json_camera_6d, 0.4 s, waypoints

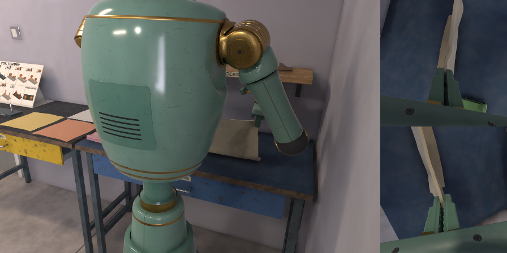R 280 -12 1193, 2 71 70, 41 -65 65, 3. L 64 -47 1277, 60 72 35, -40 65 -65, 3. Base. Camera 1390, 2 -93 -36
{"right": {"position": [0.280, -0.012, 1.193], "rotation": [-0.913, -0.275, 0.302, 0.408, -0.646, 0.645], "gripper": 0.003}, "left": {"position": [0.064, -0.047, 1.277], "rotation": [0.690, -0.248, -0.680, -0.403, 0.648, -0.646], "gripper": 0.003}, "base": [0.000, 0.000, 0.000]}

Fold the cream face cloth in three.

{"right": {"position": [0.271, 0.011, 1.180], "rotation": [-0.913, -0.274, 0.302, 0.408, -0.644, 0.647], "gripper": 0.004}, "left": {"position": [0.057, -0.026, 1.268], "rotation": [0.690, -0.247, -0.680, -0.404, 0.648, -0.645], "gripper": 0.004}, "base": [0.000, 0.000, 0.000]}
